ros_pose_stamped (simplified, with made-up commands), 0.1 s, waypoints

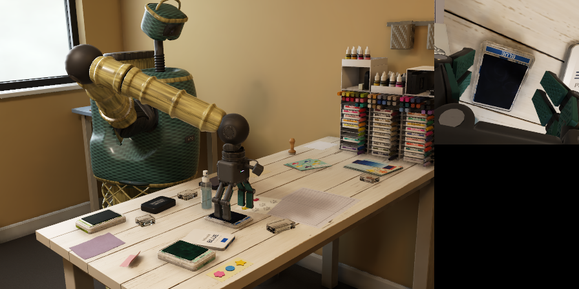R 758 -455 40, -1 0 -100, -4 -100 0, 93. Base. Camera 1506 -1471 542, -60 76 -24, 79 61 -3
pose: {position: {x: 0.7584, y: -0.4548, z: 0.0402}, orientation: {x: 1.000, y: -0.019, z: -0.005, w: 0.002}}
gripper: {position: 0.0925}
base: {forward: 0.0000, left: 0.0000, turn_left: 0.000}

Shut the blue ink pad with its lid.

pose: {position: {x: 0.7635, y: -0.4738, z: 0.0505}, orientation: {x: 1.000, y: -0.025, z: -0.005, w: 0.003}}
gripper: {position: 0.0935}
base: {forward: 0.0004, left: 0.0000, turn_left: 0.001}
